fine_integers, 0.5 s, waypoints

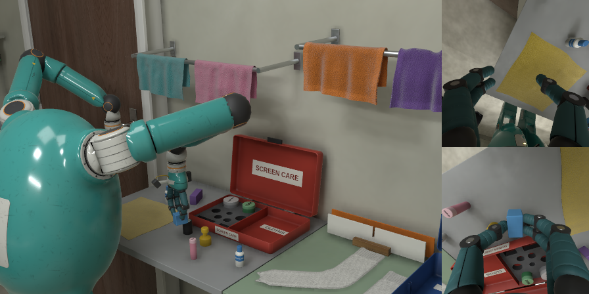R 340 -120 97, 0 1 -100, 33 94 1, 21, tips 0 -20 145, 12 19 146, -12 18 147. L 404 271 154, 1 0 -100, 45 -89 0, 70, tips 0 44 146, 12 -43 147, -12 -43 147. Base. Camera -788 -1342 846, 70 64 -31, 67 -74 -4
33974,-11979,9698,-5274,-30966,-101,2120,0,-1967,14510,1152,1880,14610,-1152,1847,14656,40449,27139,15414,30558,7221,188,6982,0,4425,14573,1152,-4267,14654,-1152,-4267,14654,0,0,0

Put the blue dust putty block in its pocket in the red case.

40254,-15528,9730,-13743,-28217,-110,639,0,-944,14124,1152,1184,14404,-1152,945,14388,40464,27136,15406,30557,7222,188,6958,0,4452,14574,1151,-4272,14655,-1152,-4272,14655,-1,3,0
